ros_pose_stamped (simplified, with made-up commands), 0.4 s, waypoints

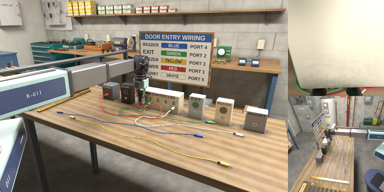R 700 467 912, -1 -1 -100, 62 -78 0, 12. Base. Camera 323 -562 1345, 34 88 -35, 93 -36 -1
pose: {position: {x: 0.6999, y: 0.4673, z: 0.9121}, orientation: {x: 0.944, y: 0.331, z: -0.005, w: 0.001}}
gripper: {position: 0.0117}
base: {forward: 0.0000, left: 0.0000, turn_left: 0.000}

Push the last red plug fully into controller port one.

pose: {position: {x: 0.7063, y: 0.4727, z: 0.9112}, orientation: {x: 0.944, y: 0.331, z: 0.001, w: 0.000}}
gripper: {position: 0.0004}
